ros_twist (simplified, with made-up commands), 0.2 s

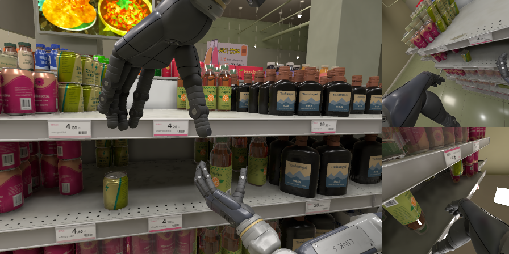R 544 -177 119, 31 -69 65, 91 41 0, 87, tips 15 -4 125, 21 98 126, 4 98 125, -13 98 121, -28 98 106. L 508 108 270, 0 0 -100, -100 0 0, 96, tips 15 12 123, 21 -106 124, 4 -106 125, -13 -107 122, -28 -104 102. Camera 333 319 299, 52 -84 -13, -85 -53 2

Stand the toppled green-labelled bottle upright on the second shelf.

right_twist: {linear: {x: -0.059, y: 0.082, z: 0.002}, angular: {x: 0.07, y: 0.01, z: 0.14}}
right_gripper: {position: 0.088}
right_thumb: {thumb_x: 0.000, thumb_y: 0.000, thumb_z: 0.000}
right_index: {index_x: 0.000, index_y: 0.000, index_z: 0.000}
right_middle: {middle_x: 0.000, middle_y: 0.000, middle_z: 0.000}
right_ring: {ring_x: 0.000, ring_y: 0.000, ring_z: 0.000}
right_little: {little_x: 0.000, little_y: 0.000, little_z: 0.000}
left_twist: {linear: {x: 0.000, y: 0.000, z: 0.000}, angular: {x: 0.00, y: 0.00, z: 0.00}}
left_gripper: {position: 0.096}
left_thumb: {thumb_x: 0.000, thumb_y: 0.000, thumb_z: 0.000}
left_index: {index_x: 0.000, index_y: 0.000, index_z: 0.000}
left_middle: {middle_x: 0.000, middle_y: 0.000, middle_z: 0.000}
left_ring: {ring_x: 0.000, ring_y: 0.000, ring_z: 0.000}
left_little: {little_x: 0.000, little_y: 0.000, little_z: 0.000}
